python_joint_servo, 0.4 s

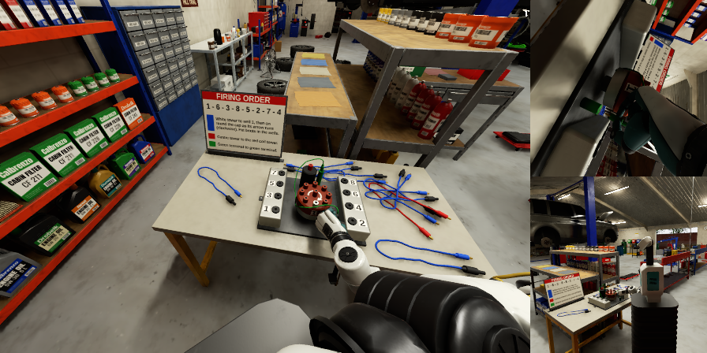R joints -57 59 125 -52 -61 39, 274 -456 91, 29 -88 -38, 94 34 -5, 1, tips 18 34 108, 19 56 109, 7 45 63, -10 43 56, -22 42 51. Torso joints 365. Base. Head -30 42. Camera 74 -47 651, 63 -37 -69, -50 -87 1
arm.servo_j([-0.999, 1.036, 2.182, -0.904, -1.071, 0.683])
arm.gripper.move(0.001)
arm.move_thumb(0.018, 0.034, 0.108)
arm.move_index(0.019, 0.056, 0.109)
arm.move_middle(0.007, 0.045, 0.063)
arm.move_ring(-0.010, 0.043, 0.056)
arm.move_little(-0.022, 0.042, 0.051)
torso.move(0.365)
base.move(0.000, 0.000, 0.000)
head.move(-0.523, 0.735)

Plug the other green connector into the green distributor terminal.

arm.servo_j([-0.896, 0.849, 2.136, -0.927, -0.944, 0.523])
arm.gripper.move(0.000)
arm.move_thumb(0.021, 0.060, 0.086)
arm.move_index(0.024, 0.033, 0.092)
arm.move_little(-0.021, 0.042, 0.050)
